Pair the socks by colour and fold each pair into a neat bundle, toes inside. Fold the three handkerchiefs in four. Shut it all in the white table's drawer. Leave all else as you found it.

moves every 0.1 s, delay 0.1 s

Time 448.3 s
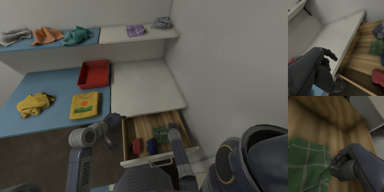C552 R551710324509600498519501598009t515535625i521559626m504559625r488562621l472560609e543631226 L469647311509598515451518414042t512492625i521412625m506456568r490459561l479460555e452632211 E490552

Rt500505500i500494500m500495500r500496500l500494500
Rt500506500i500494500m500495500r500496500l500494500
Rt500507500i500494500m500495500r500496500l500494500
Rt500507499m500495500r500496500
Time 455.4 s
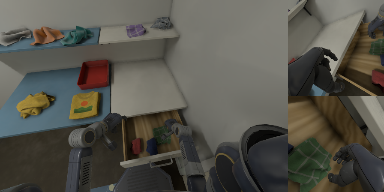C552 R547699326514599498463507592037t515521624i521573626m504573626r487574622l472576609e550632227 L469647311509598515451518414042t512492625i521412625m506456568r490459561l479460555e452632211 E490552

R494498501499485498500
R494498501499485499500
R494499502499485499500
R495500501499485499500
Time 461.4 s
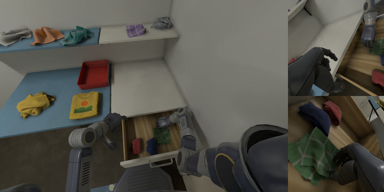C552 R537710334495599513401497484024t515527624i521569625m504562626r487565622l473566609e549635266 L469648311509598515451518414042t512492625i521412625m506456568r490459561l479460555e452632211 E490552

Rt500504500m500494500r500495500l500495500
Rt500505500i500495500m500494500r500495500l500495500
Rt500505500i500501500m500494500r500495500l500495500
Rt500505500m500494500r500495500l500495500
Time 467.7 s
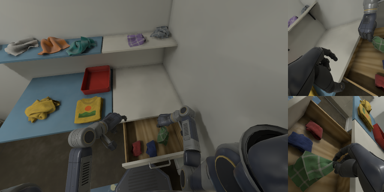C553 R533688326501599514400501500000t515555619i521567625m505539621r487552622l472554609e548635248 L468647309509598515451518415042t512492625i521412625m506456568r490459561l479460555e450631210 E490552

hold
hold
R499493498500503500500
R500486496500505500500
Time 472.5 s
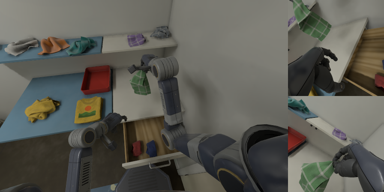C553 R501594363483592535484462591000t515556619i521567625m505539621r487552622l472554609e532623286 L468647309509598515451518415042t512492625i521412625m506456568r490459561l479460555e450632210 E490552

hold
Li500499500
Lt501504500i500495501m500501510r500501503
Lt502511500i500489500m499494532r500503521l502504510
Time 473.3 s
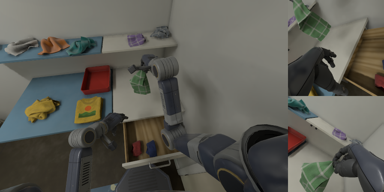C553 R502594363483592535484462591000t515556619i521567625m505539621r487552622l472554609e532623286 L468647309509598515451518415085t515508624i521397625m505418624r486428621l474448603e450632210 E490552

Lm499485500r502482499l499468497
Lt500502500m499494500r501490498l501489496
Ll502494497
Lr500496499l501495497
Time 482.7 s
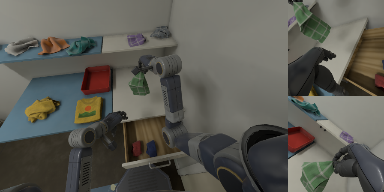C553 R499596362482594530467466588000t515556619i521567625m505539621r487552622l472554609e534623288 L468647309509598515451518415096t515512623i521398625m504394626r488393621l472397603e450632210 E490552

R492506497498486497500
R492506498498486497500
R492506498498486497500
R492506497498486497500
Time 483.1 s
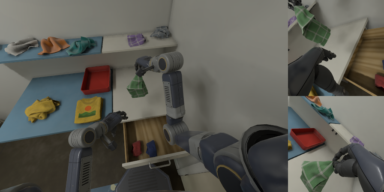C553 R496599362481596523447471579000t515556619i521567625m505539621r487552622l472554609e535621291 L468647309509598515451518415096t515512623i521398625m504394626r488393621l472397603e450632210 E490552

R492507497498486496500
R492507497499486496500
R492507497499486497500
R492507498498487497500
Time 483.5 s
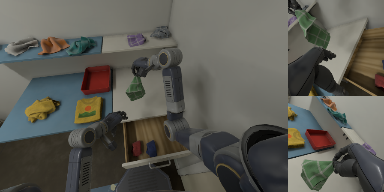C553 R493601361482597517431476568000t514556619i521567625m505539621r487552622l472554609e535619294 L468647309509598515451518415096t515512623i521398625m504394626r488393621l472397603e450632210 E490552

R492508498498487497500
R491508497499486496500
R491508497499486496500
R491508497500486496500
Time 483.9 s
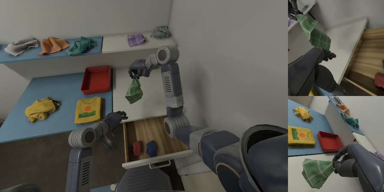C553 R490605360485598510416482550000t514557619i521567625m505539621r487552622l472554609e535617296 L468647309509598515451518415096t515512623i521398625m504394626r488393621l472397603e450632209 E490552

R491509496501486497500
R491509496502487497500
R492509496502487497500
R491510496501486496500
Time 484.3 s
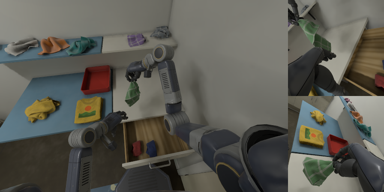C553 R486609359488599508406486531000t514557619i521567625m505539621r487552622l472554609e535615299 L468647309509598515451518415096t515512623i521398625m504394626r488393621l472397603e451632209 E490552

R491510497501486496500
R491510497501486497500
R491511496501486497500
R490511495501486496500
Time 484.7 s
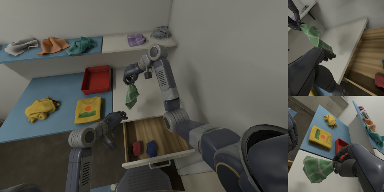C553 R483613358492599508401491513000t514557619i521567625m505539621r487552622l472554609e535613301 L468647309509598515451518415096t515512623i521398625m504394626r488393621l472397603e451632209 E490552

R490511496502486496500
R491512496501487497500
R491512496501487497500
R491512496502486496500
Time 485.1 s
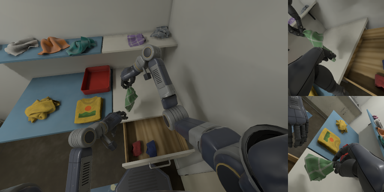C553 R480618357495600508401496491000t514557618i521567625m505539621r487552622l472554609e534611303 L468647309509598515451518415096t515512623i521398625m504394626r488393621l472397603e451632209 E490552

R491512496502486496500
R491511496501487497500
R492510496501489497500
R493509496501491498500
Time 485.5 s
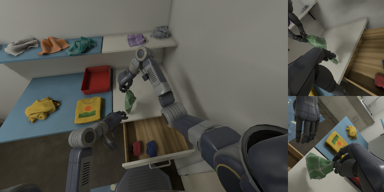C553 R476624355499600510405502468000t514557618i521567625m505539621r487552622l472554609e532608305 L468647309509598515451518415096t515512623i521398625m504394626r488393621l472397603e451632209 E490552

R494507497501493498500
R497503498500496499500
R499501499
hold
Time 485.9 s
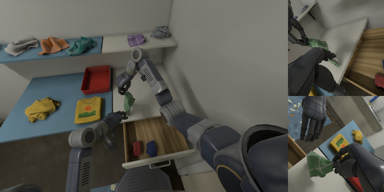C553 R474627354501599510410505458000t514557618i521567625m505539621r487552622l472554609e530606306 L468647309509598515451518415096t515512623i521398625m504394626r488393621l472397603e451632209 E490552

hold
hold
hold
hold
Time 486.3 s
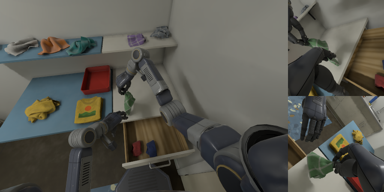C553 R474627354501599510410505458000t514557618i521567625m505539621r487552622l472554609e530606306 L468647309509598515451518415096t515512623i521398625m504394626r488393621l472397603e451632209 E490552

hold
hold
hold
hold
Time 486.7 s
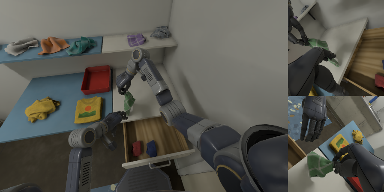C553 R474627354501599510410505458000t514557618i521567625m505539621r487552622l472554609e531606306 L468647309509598515451518415096t515512623i521398625m504394626r488393621l472397603e451632209 E490552

hold
hold
hold
hold
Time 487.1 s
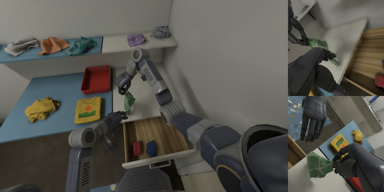C553 R474627354501599510410505458000t514557618i521567625m505539621r487552622l472554609e531606306 L468647309509598515451518415096t515512623i521398625m504394626r488393621l472397603e451632209 E490552

hold
hold
hold
hold
hold
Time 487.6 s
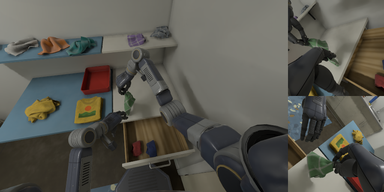C553 R474627354501599510410505458000t514557618i521567625m505539621r487552622l472554609e531606306 L468647309509598515451518415096t515512623i521398625m504394626r488393621l472397603e451632209 E490552

hold
hold
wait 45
R502503499
R504506500501500499500
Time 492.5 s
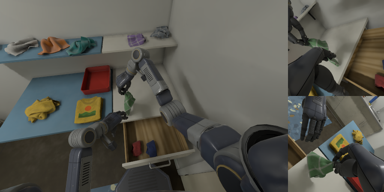C553 R474627354501599510410505458000t514557618i521567625m505539621r487552622l472554609e531606306 L468647309509598515451518415096t515512623i521398625m504394626r488393621l472397603e451632209 E490552

R507509501
R509511502501500498500
R511512502
R512513503501501498500
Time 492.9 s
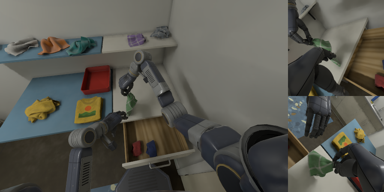C553 R477630355502599511410507458000t514557618i521567625m505539621r487552622l472554609e532608305 L468647309509598515451518415096t515512623i521398625m504394626r488393621l472397603e451632209 E490552

R513513503502501498500
R513512503502501498500
R513513504502501497500
R512513505
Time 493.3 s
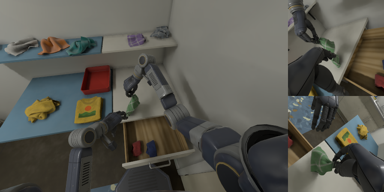C553 R484637357506599514409511459000t514557618i521567625m505539621r487552622l472554609e536611303 L468647309509598515451518415096t515512623i521398625m504394626r488393621l472397603e451632209 E490552

R512513505501501498500
R513513504502501498500
R513512504502501497500
R513512505502501497500
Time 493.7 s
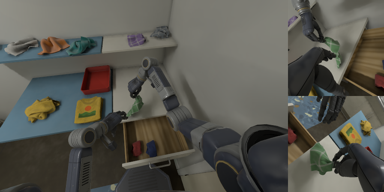C553 R490642360509598516409515461000t514557618i521567625m505539621r487552622l472554609e538612302 L468647309509598515451518415096t515512623i521398625m504394626r488393621l472397603e451632209 E490552

R512512504502502497500
R512512504501502497500
R512512505501502497500
R512513505502502497500
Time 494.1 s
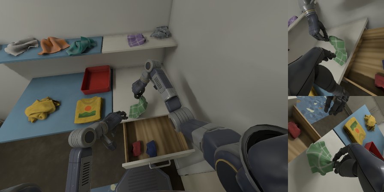C553 R496647362514598517409519463000t514557618i521567625m505539621r487552622l472554609e541614301 L468647309509598515451518415096t515512623i521398625m504394626r488393621l472397603e451632209 E490552

R513513504502502496500
R513512505502502496500
R512512505502502497500
R512512504502501497500
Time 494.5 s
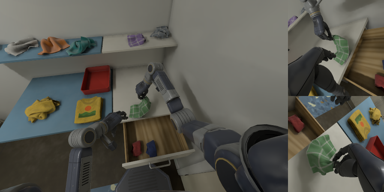C553 R503653365520596519409525467000t514557618i521567625m505539621r487552622l472554609e543615300 L468647309509598515451518415096t515512623i521398625m504394626r488393621l472397603e450632209 E490552

R511511504502501497500
R510510504501502497500
R508508504501502498500
R506506503501501498500
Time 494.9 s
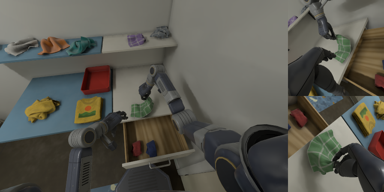C553 R507658367524595520409529470000t514557618i521567625m505539621r487552622l472554609e545616300 L468647309509598515451518415096t515512623i521398625m504394626r488393621l472397603e450632209 E490552

R503504500501500499500
hold
hold
hold
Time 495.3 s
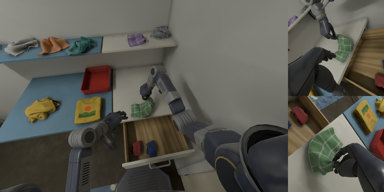C553 R509659368525594522410531471000t514557618i521567625m505539621r487552622l472554609e545616299 L468647309509598515451518415096t515512623i521398625m504394626r488393621l472397603e450632209 E490552

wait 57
R502500500500501500500
R506501500500502500500
R509502501500502500500
R511503501500503500500
R512505502500503500500
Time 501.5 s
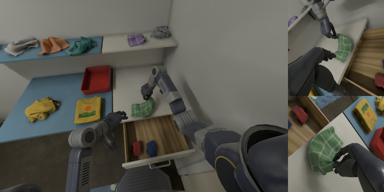C553 R512660369526594521409531472000t514557618i521567625m505539621r487552622l472554609e546616299 L468647309509598515451518415096t515512623i521398625m504394626r488393621l472397603e451632209 E490552

R512506502500503500500
R512506502500504499500
R512506501500504499500
R511507501500504500500
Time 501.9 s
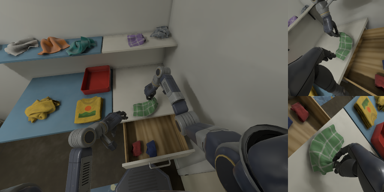C553 R517662370526594520408531477000t514557618i521567625m505539621r487552622l472554609e548617298 L468647309509598515451518415096t515512623i521398625m504394626r488393621l472397603e450632209 E490552

R511507502500504501500
R511508502500504501500
R511510502499504501500
R510511501499504501500
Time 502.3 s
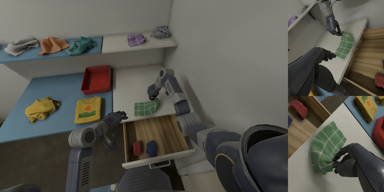C553 R523665371527595517406530483000t514557618i521567625m505539621r487552622l472554609e550618298 L468647309509598515451518415096t515512623i521398625m504394626r488393621l472397603e450632209 E490552

R508511502499504502500
R507512501499503502500
R506511501499503503500
R504512500499503504500
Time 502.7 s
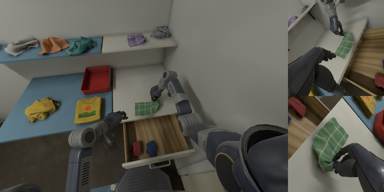C553 R527670372526596514405527488000t514557618i521567625m505539621r487552622l472554609e551618298 L468647309509598515451518415096t515512623i521398625m504394626r488393621l472397603e450632209 E490552

R503511500499502503500
R502509500499502503500
R501507500
R500504499
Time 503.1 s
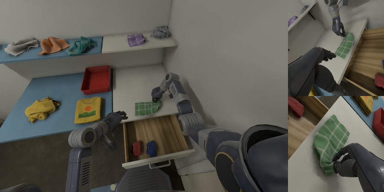C553 R528675373521597511403522491000t514557618i521567625m505539621r487552622l472554609e552617298 L468647309509598515451518415096t515512623i521398625m504394626r488393621l472397603e450632209 E490552

R499501499
hold
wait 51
Rt505519488i499481494m500499500r500502500l500501500 Lt500488501i500506500m500507499r500508500l500506503
Rt503500498i499490497m499510502r500509501l499508501 Lt500483501i500510500m500512499r500513500l500510505
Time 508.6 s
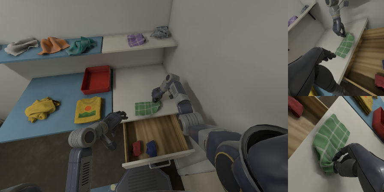C553 R529677373520597511403521491000t514557618i521567625m505539621r487552622l472554609e552617298 L468647309509598515451518415096t515512623i521398625m504394626r488393621l472397603e450632209 E490552

Rt501475505i499501500m498523505r500514500l498515501 Lt500485501i501511500m500512500r500512500l500510505
Rt501466506i499506501m499534507r501516500l500516500 Lt500487500i501510499m500513500r500512500l500511503
Rt500462506i499507501m499528505r501510499 Lt500487500i500511500m500513500r500512500l500511501
Rt499479502m501514500r500509500l501508499 Lt500487500i500512500m500512500r500512500l500513500
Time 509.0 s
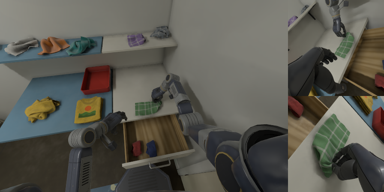C553 R529677373520597511403521491009t516540622i521568625m503559625r487565622l471567610e552617298 L468647309509598515451518415071t515495624i521410625m504408625r488408621l473410609e450632209 E490552

Rt499492501i500501500l501505499 Lt500489500i500513500m500512500r500512500l500510500
Rt499500500 Lt500499500i500501500m500501500r500506500l500501500
Lt501487498i500507499m500504499r500506500l500501500
Rl500501500 Lt500498500i500504500m500505500r500504500l500502500
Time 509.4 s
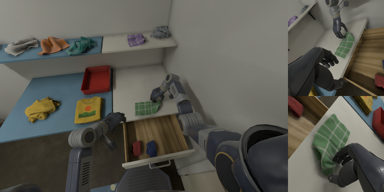C553 R529677373520597511403521491039t515519625i521573626m504573625r487573622l473575609e552617298 L468647309509598515451518415044t515482624i521423625m504422625r488422622l473423609e450632209 E490552

Lm500504500l500503500
Lm500504501
Lt501489498i500505499m500501500
Lt500501500i500499500m500502500
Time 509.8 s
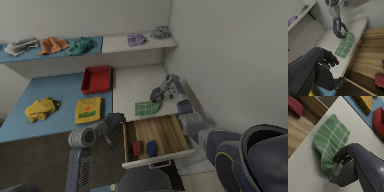C553 R529677373520597511403521491038t515520624i521573626m504573625r487573622l473576609e552617298 L468647309509598515451518415038t515479624i521427625m504426625r488426622l472424609e450632209 E490552

L499501500500501500500t500502500i500499500
R499499499 L498503503500504501500
R499497499 L498504506500507501500
R499496500 L498505508500510501500
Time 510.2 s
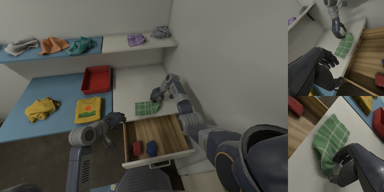C553 R529676373520597511403521491038t515520624i521573626m504573625r487573622l473576609e552617298 L468647310508599515447517417037t515479624i521427625m504427625r488426622l472424609e450632211 E490552

R499495500 L498506511500512502500
R498494499 L499507513500513503500
R497493499500500501500 L500508515500513503500
R497492499499500502500 L501508515500513502500
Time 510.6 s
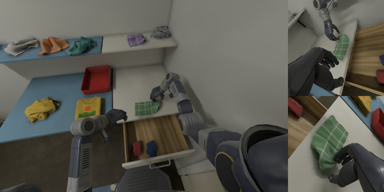C553 R528674373520597511403521491038t515520624i521573626m504573625r487573622l473576609e552617298 L468650316507599513432515428037t515479624i521427625m504427625r488426622l472424609e447634221 E490552

R496490499499500503500 L501508516500514502500
R495488499499500504500 L502509517500514502500
R494487498498501504500 L503509518500513502500
R493488498498501503500 L504509517500513502500
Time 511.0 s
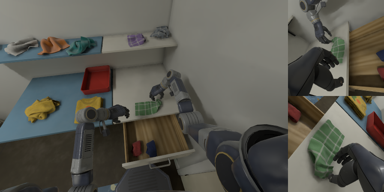C553 R526669373515598509402516491038t515520624i521573626m504573625r487573622l473576609e552616299 L469654323507599511418512444037t515479624i521427625m504427625r488426622l472424609e444635233 E490552

R491490498499500503500 L505510516500513502500
R490493498499500503500 L506509515500513502500
R489496498498500503500 L506509513501512502500
R487499498498500503500 L507509512501509501500
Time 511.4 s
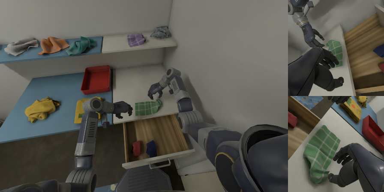C553 R523666373511599507401512491038t515520624i521573626m504573625r487573622l473576609e551616300 L471657330506599510409509459037t515479624i521427625m504427625r488426622l472424609e440634245 E490552

R484500498498500503500 L508509512500507501500
R481501497498500503500 L508509511501507501500
R479501497499500503500 L509509510501507501500
R477501497499500503500 L510508510501506501500
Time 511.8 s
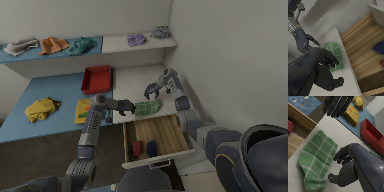C553 R515666372506600503401506491038t515520624i521573626m504573625r487573622l473576609e549614301 L475662336505599510404507473037t515479624i521427625m504427625r488426622l472424609e439632253 E490552

R477501497498500503500 L511508509500506501500
R477502497498500503500 L511509508500507501500
R479502496499500503500 L512509508501507500500
R480503495499500502500 L513509507501505500500
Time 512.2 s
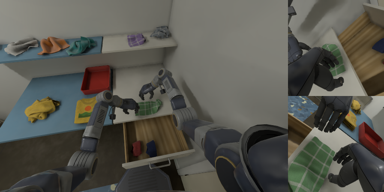C553 R506666371502600501400502491038t515520624i521573626m504573625r487573622l473576609e545613302 L480665340504600509402505482037t515479624i521427625m504427625r488426622l472424609e439629260 E490552

R481505495500501502500 L514509506500504501500
R481506495 L514509506500503501500
R483508495500500501500 L514508506
R484509496 L513508505501502500500
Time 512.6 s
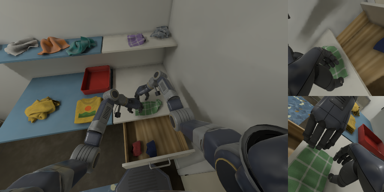C553 R497669369499600500400499492038t515520624i521573626m504573625r487573622l473576609e542614301 L487670344503600509401504489037t515479624i521427625m504427625r488426622l472424609e441627265 E490552

R486508497500500502500 L512506504
R489507496 L510505502500502500500
R493505497 L507504500
L502502500
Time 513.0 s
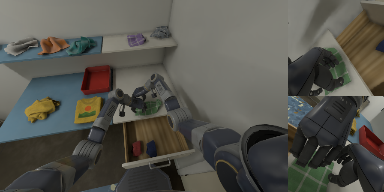C553 R491672368497600500400497491038t515520624i521573626m504573625r487573622l473576609e539613301 L492672346503600509400504492037t515479624i521427625m504427625r488426622l472424609e443625269 E490552

hold
hold
hold
R501503499 L500503499
R502505499 L501505499
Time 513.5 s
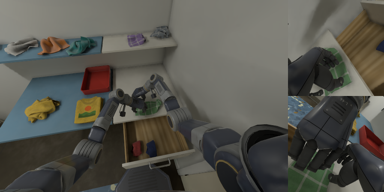C553 R491673368497600500400497491038t515520624i521573626m504573625r487573622l473576609e539613301 L493673346503600509400504492037t515479624i521427625m504427625r488426622l472424609e443625269 E490552

R502507499 L502507499
R502509499 L502509500
R501509499 L500510500
R500509499 L499509499
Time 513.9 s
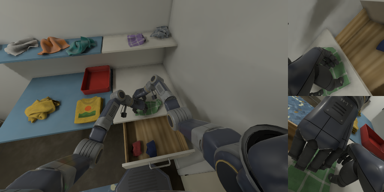C553 R492676368497600500400497492038t515520624i521573626m504573625r487573622l473576609e539613302 L494676347503600509400504492037t515479624i521427625m504427625r488426622l472424609e443624270 E490552

R499508499 L499508499
R499506499 L500507499
R499503498
R499501498
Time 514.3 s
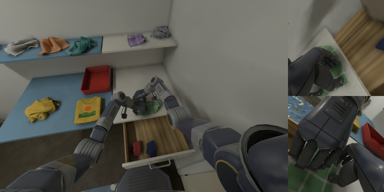C553 R492679369497600500400497491038t515520624i521573626m504573625r487573622l473576609e538611303 L494680347503600509400504492037t515479624i521427625m504427625r488426622l472424609e444624270 E490552

hold
L499500498
hold
hold
R500502498 L499502499
